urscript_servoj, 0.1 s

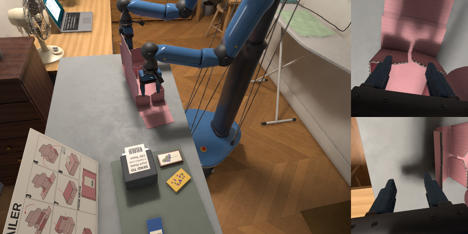R joints 10 14 86 12 -101 -12, 512 -244 98, 0 21 -98, -8 98 20, 54. L joints -12 8 92 0 -99 -73, 475 128 83, 1 0 -100, 100 8 1, 66. Torso joints 831. Base. Camera 649 909 833, -25 -60 -76, -95 30 7
servoj([0.1695, 0.2361, 1.4973, 0.2074, -1.7658, -0.2125]) # right
rq_move(109) # right
servoj([-0.2172, 0.1367, 1.5976, -0.0017, -1.7299, -1.2721]) # left
rq_move(77) # left
set_torso([0.831])
set_base([0.000, 0.000, 0.0000])

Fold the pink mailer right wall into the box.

servoj([0.1556, 0.2307, 1.4294, 0.2984, -1.6953, -0.2042]) # right
servoj([-0.2150, 0.1395, 1.5721, -0.0005, -1.7129, -1.2739]) # left
set_base([0.000, 0.000, 0.0001])
